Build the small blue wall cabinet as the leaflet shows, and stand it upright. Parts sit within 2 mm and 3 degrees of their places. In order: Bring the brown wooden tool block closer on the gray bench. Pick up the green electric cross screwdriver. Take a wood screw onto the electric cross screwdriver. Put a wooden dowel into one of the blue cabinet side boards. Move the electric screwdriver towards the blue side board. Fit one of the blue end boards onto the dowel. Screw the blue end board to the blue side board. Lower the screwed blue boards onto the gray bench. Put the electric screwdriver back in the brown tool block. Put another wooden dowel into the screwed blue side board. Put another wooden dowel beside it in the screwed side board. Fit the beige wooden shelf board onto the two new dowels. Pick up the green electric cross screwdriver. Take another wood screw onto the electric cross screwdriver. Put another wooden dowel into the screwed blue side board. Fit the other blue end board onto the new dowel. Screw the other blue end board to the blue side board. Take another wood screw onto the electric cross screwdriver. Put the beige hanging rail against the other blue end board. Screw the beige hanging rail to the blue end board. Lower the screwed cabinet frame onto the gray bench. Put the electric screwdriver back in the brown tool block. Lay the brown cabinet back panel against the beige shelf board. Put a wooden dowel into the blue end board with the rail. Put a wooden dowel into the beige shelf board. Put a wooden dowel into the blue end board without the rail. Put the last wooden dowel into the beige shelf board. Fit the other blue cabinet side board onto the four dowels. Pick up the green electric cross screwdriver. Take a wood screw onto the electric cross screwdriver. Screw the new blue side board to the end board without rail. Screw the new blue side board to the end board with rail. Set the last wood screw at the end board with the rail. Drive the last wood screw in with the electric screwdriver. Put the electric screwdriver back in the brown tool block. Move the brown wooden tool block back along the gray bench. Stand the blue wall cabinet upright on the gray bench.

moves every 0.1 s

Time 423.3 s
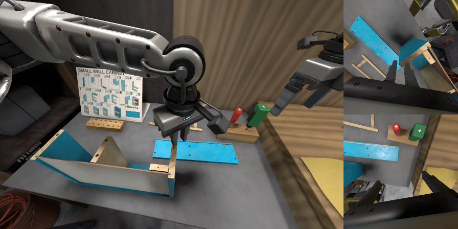C544 R582554310500600500596500526109e625518256 L505572296500600501413501450020e433508302 E500544

L500517500e502505502
L500520500e502506502
L499522501
L499523501
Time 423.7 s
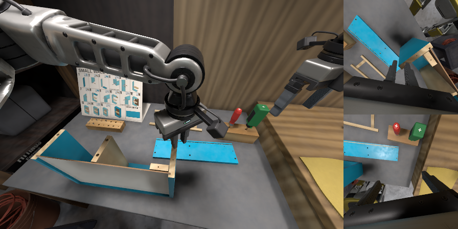C544 R582554310500600500596499526109e625519256 L505575297500600501413500450020e434508303 E500544

L499522501
L499521501
hold
hold
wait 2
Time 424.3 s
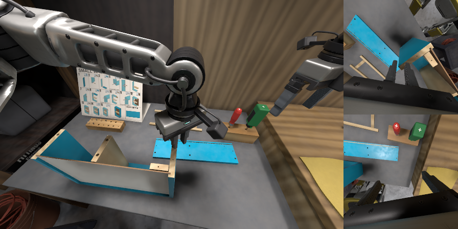C544 R582554310500600500597499526109e625519256 L505575297499600501413500450020e434509303 E500544

L499511501
L499501501
L495490504501497499500
L489481508501491499500
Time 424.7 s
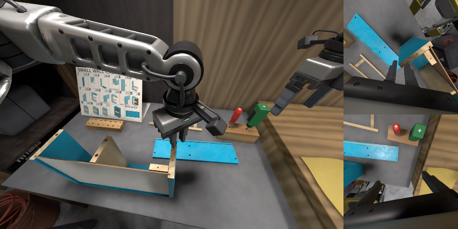C544 R582553310500600500597500526109e625518256 L503572297499600501415500447020e433508302 E500544

L477489515502481499500
L465506523502473499500
L456518529502468498500
L453521531502466498500e458509487
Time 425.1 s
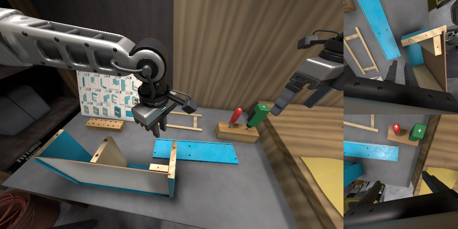C544 R582553310500600500597500526109e625518256 L488575307501600503443503418020e419508298 E500544

L452522531502467499500e460509485
L451522532502468499500e463512484
L450523533502468498500e466515483
L450523533503469498500e470515483
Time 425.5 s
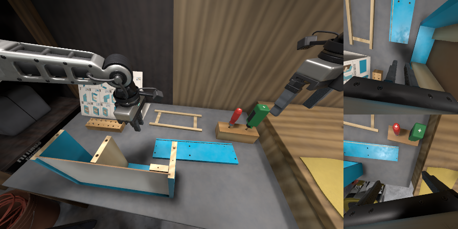C544 R582554310500600500597500526109e625518256 L469584320501600506483506402020e403514291 E500544

L450523533502470498500e473515483
L451523533502470498500e478514485
L450523533502470498500
L450522533502471497500
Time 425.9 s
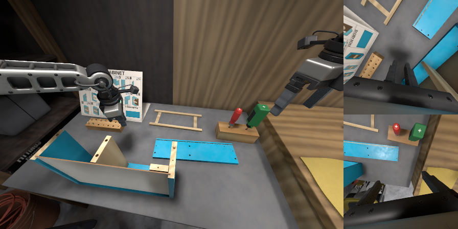C544 R582553310500600500597500526109e625518256 L445595335501600509533509406020e393520285 E500544

L450523533502471497500
L450523533503470497500
L450522533503469497500
L451522533502469496500
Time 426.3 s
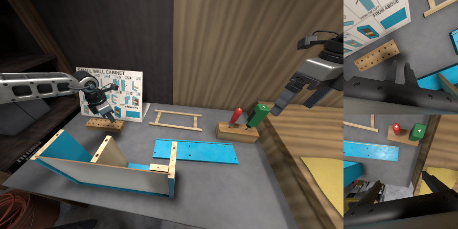C544 R582553310500600500597500526109e625518256 L423605349501599513571508430020e389527282 E500544

L451522533502468495500
L452522533503467495500e508514509
L454521532503467495500
L458519530503468495500
